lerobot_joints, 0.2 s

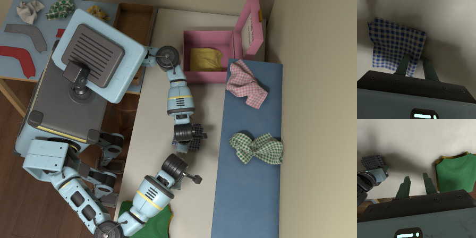R joints 121 46 -77 105 97 -98 60, 500 -207 974, 0 11 -99, 0 -99 -11, 34. L joints 124 5 -111 83 94 -77 74, 507 4 801, 2 12 -99, -5 -99 -12, 36. Torso joints 368. Base. Camera 578 -639 2399, -7 43 -90, 99 13 -1
{"right_j1.pos": 120.9, "right_j2.pos": 46.2, "right_j3.pos": -77.1, "right_j4.pos": 105.0, "right_j5.pos": 97.5, "right_j6.pos": -97.5, "right_j7.pos": 59.9, "right_grip.pos": 31, "left_j1.pos": 123.6, "left_j2.pos": 4.9, "left_j3.pos": -111.0, "left_j4.pos": 83.0, "left_j5.pos": 93.6, "left_j6.pos": -76.6, "left_j7.pos": 74.0, "left_grip.pos": 33, "t1.pos": 367.5, "forward.pos": 0.0, "left.pos": 0.0, "turn_left.pos": 0.0}

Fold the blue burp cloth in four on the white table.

{"right_j1.pos": 120.9, "right_j2.pos": 46.2, "right_j3.pos": -77.1, "right_j4.pos": 105.0, "right_j5.pos": 97.5, "right_j6.pos": -97.5, "right_j7.pos": 59.9, "right_grip.pos": 31, "left_j1.pos": 122.9, "left_j2.pos": 4.6, "left_j3.pos": -111.5, "left_j4.pos": 82.7, "left_j5.pos": 93.0, "left_j6.pos": -76.5, "left_j7.pos": 73.5, "left_grip.pos": 33, "t1.pos": 367.4, "forward.pos": -0.1, "left.pos": 0.0, "turn_left.pos": 0.0}
